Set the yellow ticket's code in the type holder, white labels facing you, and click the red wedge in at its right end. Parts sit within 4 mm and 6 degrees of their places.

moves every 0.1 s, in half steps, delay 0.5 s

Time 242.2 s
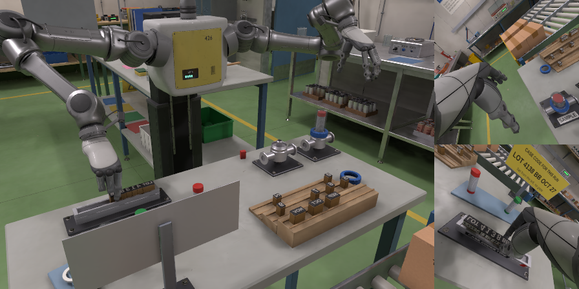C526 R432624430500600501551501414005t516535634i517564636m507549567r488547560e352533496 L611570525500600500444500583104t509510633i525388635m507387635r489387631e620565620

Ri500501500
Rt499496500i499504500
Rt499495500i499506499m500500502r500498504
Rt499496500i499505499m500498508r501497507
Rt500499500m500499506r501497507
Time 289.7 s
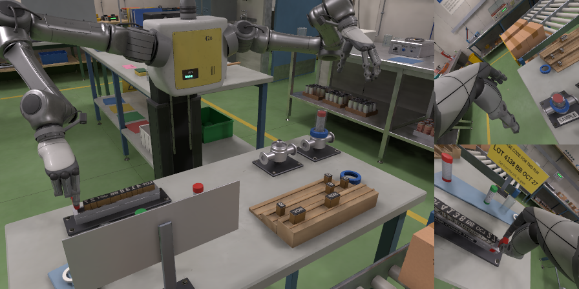C526 R411619418501600497552497414004t516535634i517564635m507548568r489547560e350527503 L611570525500600500444500583104t509510633i525388635m507387635r489387631e620565620

Rt499515495
Rt499514495
R504502504498498500500t499514495
R508504506496498498500t499515495
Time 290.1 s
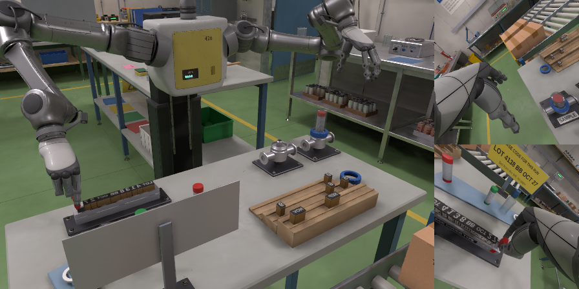C526 R412619418501600497552497414004t516535634i517564635m507548568r489547560e350527503 L611570525500600500444500583104t509510633i525388635m507387635r489387631e620565620

R508506506496498498500t499515496
R504506506t499515496
R500506504t499515496
R500506504t499515495
R500506502t499515495
R500506502t499515495
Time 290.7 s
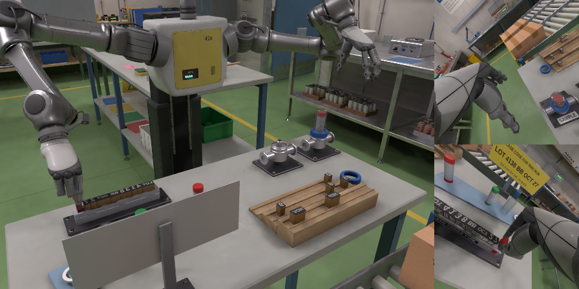C526 R412619418502600496552496415004t516535634i517564635m507548568r489547560e350527502 L611570525500600500444500583104t509510633i525388635m507387635r489387631e620565620

R498508502t499515495
R498508502t499515495
R500504502t499515495
Rt499515495i502486496
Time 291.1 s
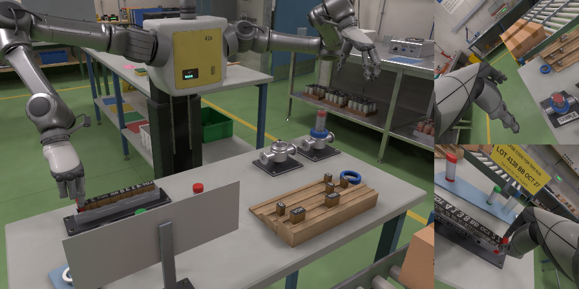C526 R413622419502600495553495415004t516535634i517564635m507548568r489547560e351527502 L611570525500600500444500583104t509510633i525388635m507387635r489387631e620565620

Rt499514495
Rt499515495
R500500504t499514495
Rt499514496
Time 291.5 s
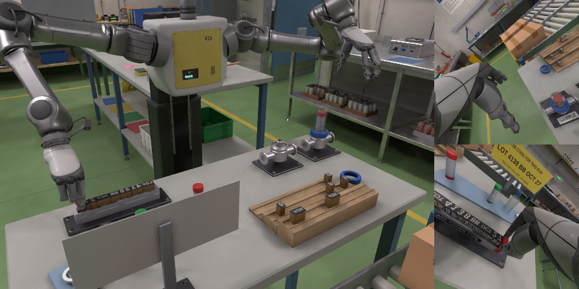C526 R413623419502600495553495415004t516535634i517564635m507548568r489547560e351527501 L611570525500600500444500583104t509510633i525388635m507387635r489387631e620565620

Rt499514496i503485495
Rt499510497i502490496
Rt500503499i501497499
Rt500500499i499500500
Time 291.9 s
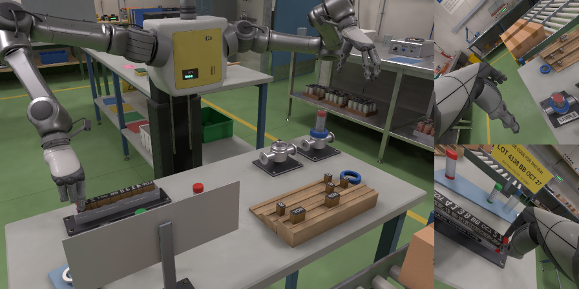C526 R413624419502600495553495415004t516536634i517564636m507548568r489547560e351527500 L611570525500600500444500583104t509510633i525388635m507387635r489387631e620565620

Rt500499500i499501500
R500498502
Rt500499500i500501500
Rt500497500i500503500
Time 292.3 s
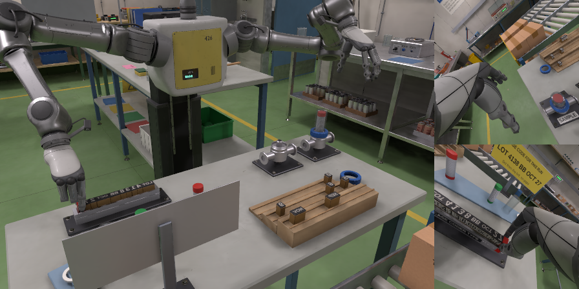C526 R413624419502600495553495415004t516536634i517564636m507548568r489547560e351527500 L611570525500600500444500583104t509510633i525388635m507387635r489387631e620565620

Rt499494500i499507500m500499503r500498504
Rt499495500i499505499m500499508r500499505
Rt500498500m500500506r500499506
R500496502t500501501i500499500m500500503r500499506
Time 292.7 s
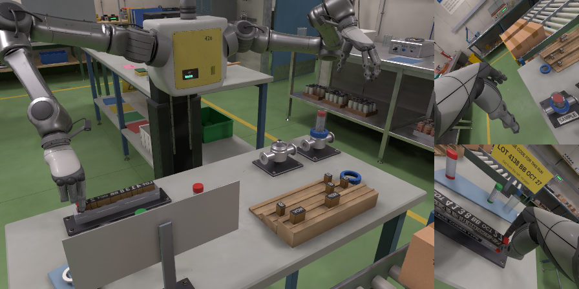C526 R413624419502600495553495415007t516534634i517566636m507548568r489547560e351527500 L611570525500600500444500583104t509510633i525388635m507387635r489387631e620565620

R500488502t500501500m500500502r500499505
R500480502t500501500r500498504
R498474506m500500502
R495472510m500500502
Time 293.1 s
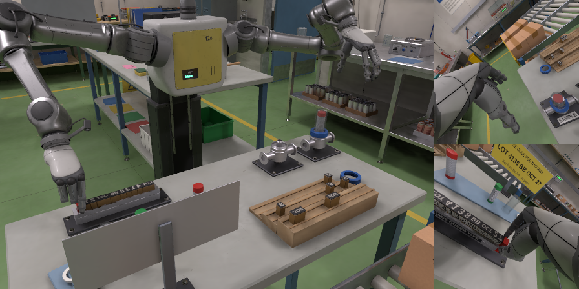C526 R413624419502600495553495415013t515530634i516571636m507547569r489546562e351527500 L611570525500600500444500583104t509510633i525388635m507387635r489387631e620565620

R489480517m499500502r500500501
R485492519m499500502
R487498517m500500502
R491500514m500500503
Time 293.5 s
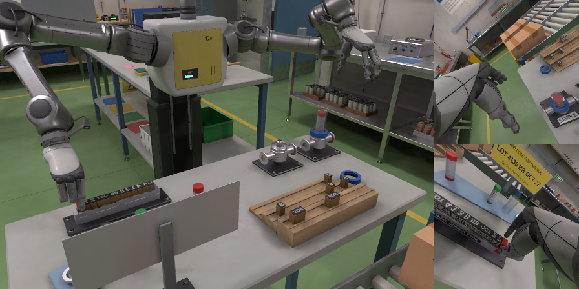C526 R413622419502600495553495415013t515530634i516571636m507547575r489544570e351527501 L611570525500600500444500583104t509510633i525388635m507387635r489387631e620565620

R494504508
R498506504
R500508502
R498508502
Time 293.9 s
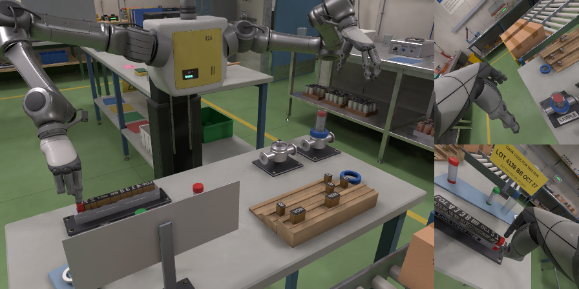C526 R411618422502600495553495415012t515530634i516571636m507547577r489544571e348527506 L611570525500600500444500583104t509510633i525388635m507387635r489387631e620565620

R498510504
R496514504
R496518504
R494522502
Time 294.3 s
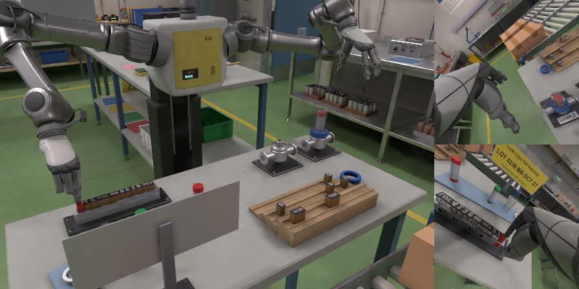C526 R410619423502600495553495415012t515530634i516571636m507546580r489544571e347527507 L611570525500600500444500583104t509510633i525388635m507387635r489387631e620565620

hold
R492522502
hold
hold
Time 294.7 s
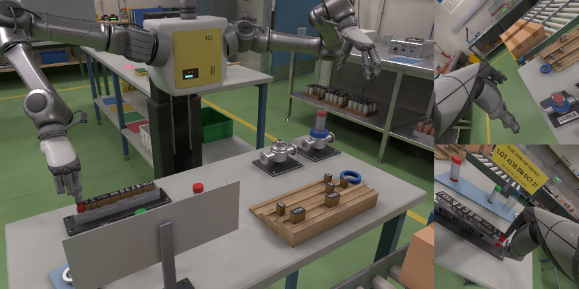C526 R410620423503600494553494415012t515530634i516571636m507547580r489544571e347527507 L611570525500600500444500583104t509510633i525388635m507387635r489387631e620565620

R496512502
R498502500
R500494500
R500488502
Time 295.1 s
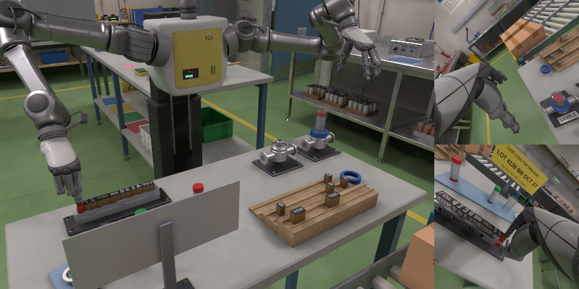C526 R410621423504600493553492415012t515530634i516571635m507547580r489544571e348527506 L611570526500600500444500583104t509510633i525388635m507387635r489387631e619565620

R506486498
R512490491
R515496485
R515502483
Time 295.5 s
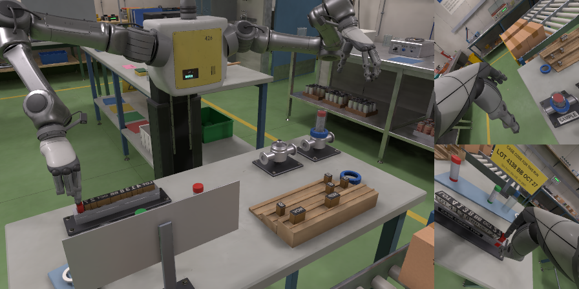C526 R410620423503600494553493415012t515530634i516571635m507547580r489544571e347527507 L611571525500600500444500583104t509510633i525388635m507387635r489387631e620565620

R509506490
R504510498
R500512502
R500514502
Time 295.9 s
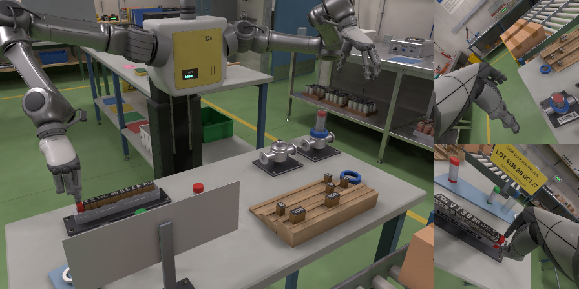C526 R411619422502600495553495415012t515530634i516571636m507547580r489544571e348526506 L611570525500600500444500583104t509510633i525388635m507387635r489387631e620565620

R500512502500500500500
R500508502
hold
hold
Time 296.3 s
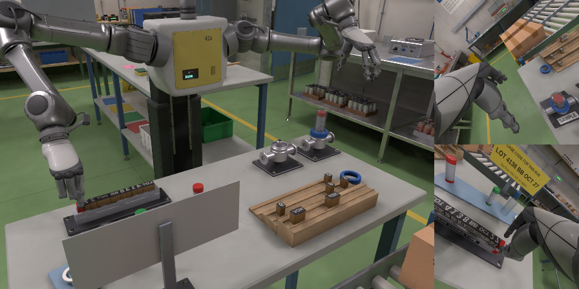C526 R413620419502600495553495415012t515530634i516571636m507547580r489544571e350527502 L611570525500600500444500583104t509510633i525388635m507387635r489387631e620565620

hold
Rt500503500i500495500
Rt501504500i501494500
Ri501493499
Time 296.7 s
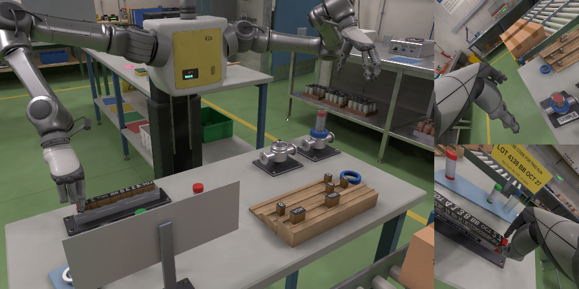C526 R413623419502600495553495415012t515530634i516571636m507547580r489544571e351527501 L611570525500600500444500583104t509510633i525388635m507387635r489387631e620565620

Rt501504500i501493499
Ri500499500
Rt500501500i500498500
Rt500505499i501494498m500500498r500500499
Rt501509497i502489496m500500496r500500497
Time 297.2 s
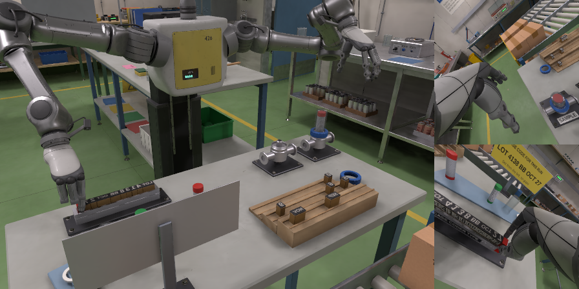C526 R413623419502600495553495415010t515531634i516569636m507547580r489544571e351527501 L611570525500600500444500583104t509510633i525388635m507387635r489387631e620565620

Rt501510497i502488496
R500496504t501511497i502488496m500500497r500500497
R500494504t501511497m500500497r500500497
Rt501511497m500500497r500500497
R500494504t500510497m500500497r500500497
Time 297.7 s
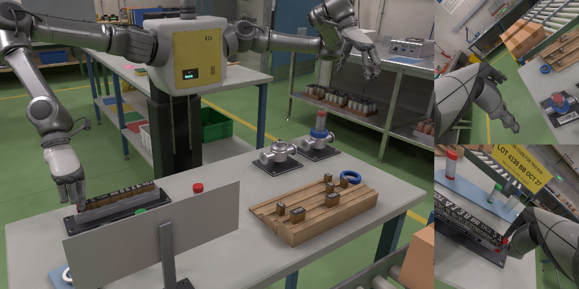C526 R413623419502600495553495415005t516534634i517565636m507547580r489544571e351527501 L611570525500600500444500583104t509510633i525388635m507387635r489387631e620565620

Rt500510497m500500497r500501497
Rt500510497m500500497r500501497
Rt501510497m500500497r500501497
hold
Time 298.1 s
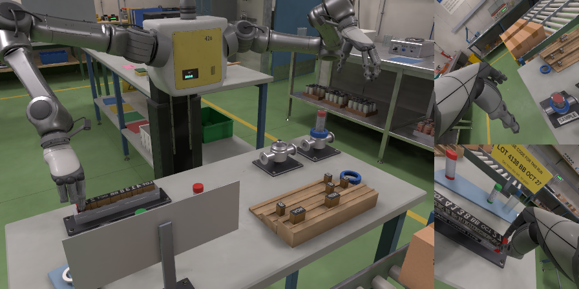C526 R413623419502600495553495415004t516535634i518564635m507547575r489544567e351527501 L611570525500600500444500583104t509510633i525388635m507387635r489387631e620565620

R500496504t501510497m500501497r500501498
hold
hold
hold
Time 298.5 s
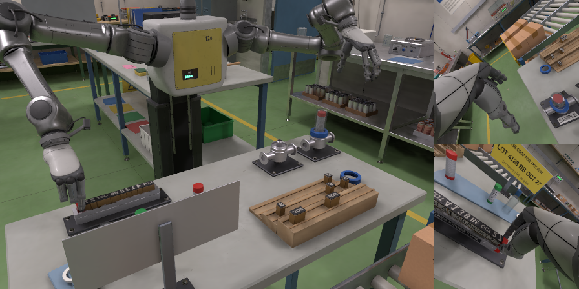C526 R413623419502600495553495415004t516535634i518564635m507547571r489545563e351527501 L611570525500600500444500583104t509510633i525388635m507387635r489387631e620565620

Rt501506499i501492498r500501500
Rt500501500i500499500r499500500
Rt500499500i500501500r500499500
Rr500499500
Rt500499499i500500499
R500498502t500499500i500500499
Rt500496500i500504500
Rt499492500i499509500m500500502r500499504
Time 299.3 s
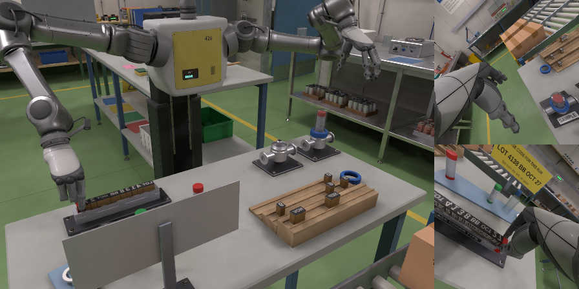C526 R413623419502600495553495415006t516535634i517566636m507548568r489546561e351527501 L611570525500600500444500583104t509510633i525388635m507387635r489387631e620565620

Rt498490500i499511500m500499508r500499506
Rt498490500i499510500m500499510r500500507
Rt499494500m500499508r500499506
Rm500500505r500499505
hold
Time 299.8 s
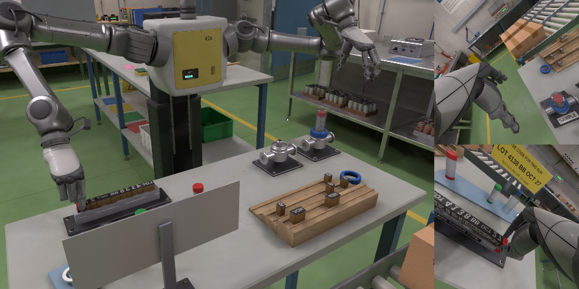C526 R413623419502600495553495415010t516532634i517569635m507548568r489545561e351527501 L611570525500600500444500583104t509510633i525388635m507387635r489387631e620565620

hold
R500490502
R500470502
R502448500
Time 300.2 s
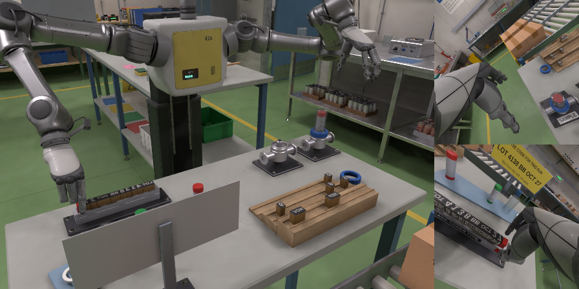C526 R413623419502600495553495415025t514522634i516580636m507547577r489544568e351527501 L611570525500600500444500583104t509510633i525388635m507387635r489387631e620565620

R510428497
R522418493
R535424486
R545434480
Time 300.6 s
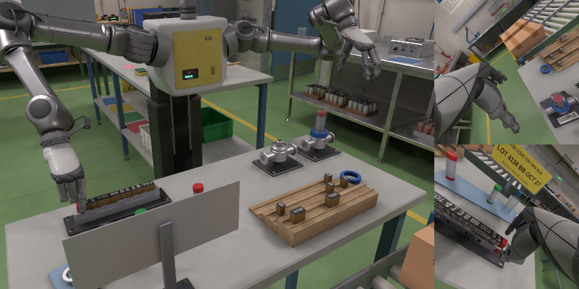C526 R413623419502600495553495415026t514521634i516580636m507547580r489543571e351527501 L611570525500600500444500583104t509510633i525388635m507387635r489387631e620565620

R543448480
R533462484
R524474491
R514484495
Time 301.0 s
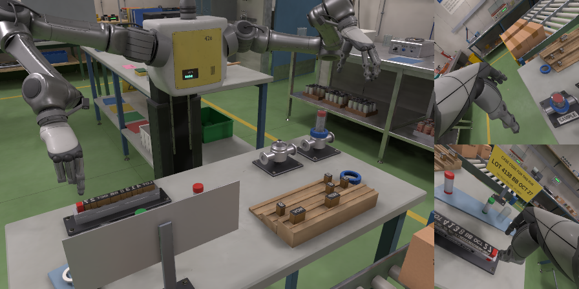C526 R416607417502600495553495415026t514521634i516580636m507547580r489543571e349526505 L611570525500600500444500583104t509510633i525388635m507387635r489387631e620565620

R506490500
hold
hold
hold
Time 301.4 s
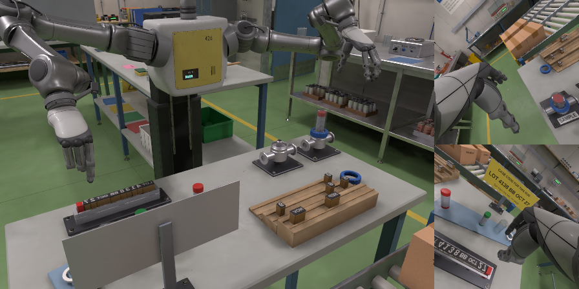C526 R425597413502600496553495415026t514521634i516580636m507547580r489543571e352524501 L611570525500600500444500583104t509510633i525388635m507387635r489387631e620565620

hold
hold
R498500502
hold
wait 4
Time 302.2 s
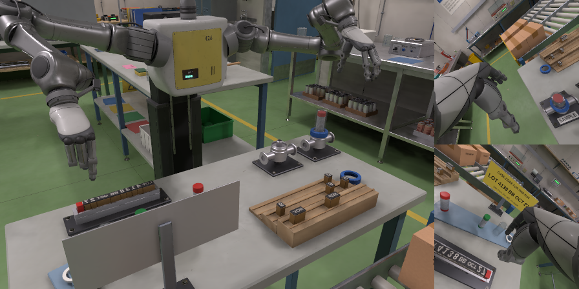C526 R426595412502600495553495415026t514521634i516580636m507547580r489543571e353524500 L611570525500600500444500583104t509510633i525388635m507387635r489387631e620565620

hold
hold
hold
hold
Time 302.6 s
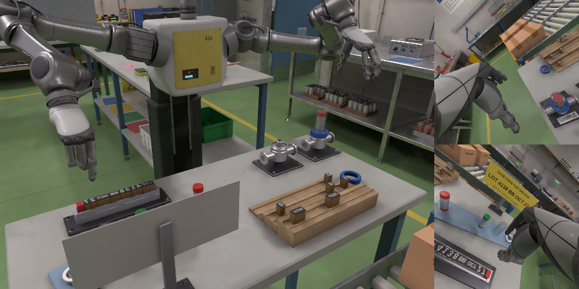C526 R426596412502600495553495415026t514521634i516580636m507547580r489543571e353524500 L611570525500600500444500583104t509510633i525388635m507387635r489387631e620565620

hold
hold
hold
hold
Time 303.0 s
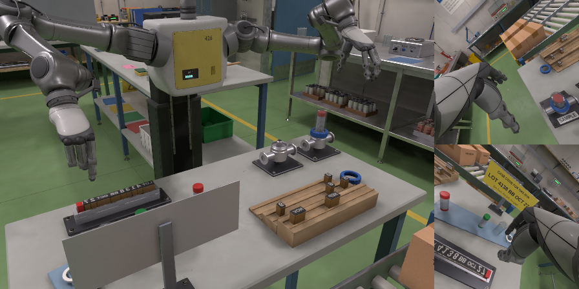C526 R426596412502600495553495415026t514521634i516580636m507547580r489543571e353524500 L611570525500600500444500583104t509510633i525388635m507387635r489387631e620565620

done
